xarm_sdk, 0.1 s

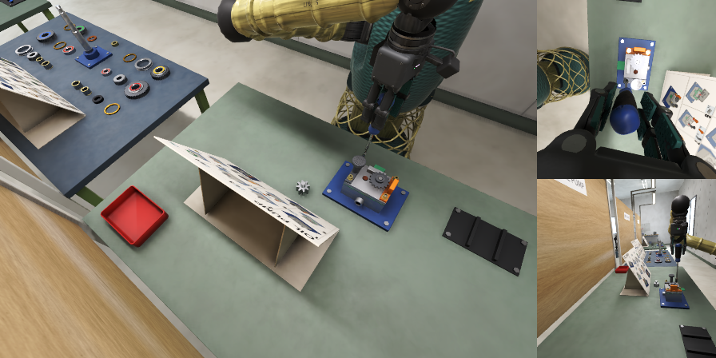R 664 -8 275, 0 1 -100, 92 -39 0, 42. Base. Camera 1113 -21 674, -44 -29 -85, -43 90 -8
arm.set_servo_cartesian([663.5, -7.9, 275.3, -180.0, -0.7, 66.9])
arm.set_gripper_position(317)
base.move(0.0, 0.0, 0.0)

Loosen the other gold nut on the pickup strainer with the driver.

arm.set_servo_cartesian([663.7, -8.3, 277.1, -180.1, -0.2, 66.9])
base.move(0.0, 0.1, 0.0)
